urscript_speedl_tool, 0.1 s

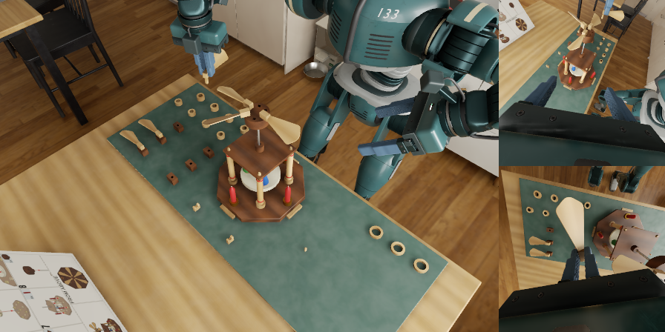R -124 539 700, 2 100 5, 93 0 -38, 11. L 204 496 454, -69 62 38, 47 -1 88, 90. Base. Camera 833, -4 79 61, 100 5 0

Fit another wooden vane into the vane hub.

speedl(in_tool([-0.026, 0.174, -0.122, -0.12, 0.07, 0.92]), a=5) # right
rq_move(255) # right
speedl(in_tool([0.000, 0.000, 0.000, 0.00, 0.00, 0.00]), a=5) # left
rq_move(46) # left
set_base([0.000, 0.000, 0.00])
